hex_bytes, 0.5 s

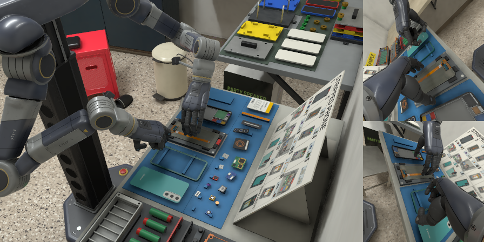R -122 780 745, 2 99 10, 95 -5 30, 23, tips 16 20 106, 17 73 107, 6 44 74, -10 40 66, -21 39 60. L 6 783 851, 10 99 -5, 46 0 89, 89, tips 15 5 124, 21 -99 125, 4 -99 125, -13 -99 122, -28 -99 105. Base. Camera 834, -3 67 74, 100 5 0

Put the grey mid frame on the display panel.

8068027FF800800800C4080080080080080080080080080080080080080080080081DC237EE7FC923800114800800800800800800800800800800800800800800800800800800
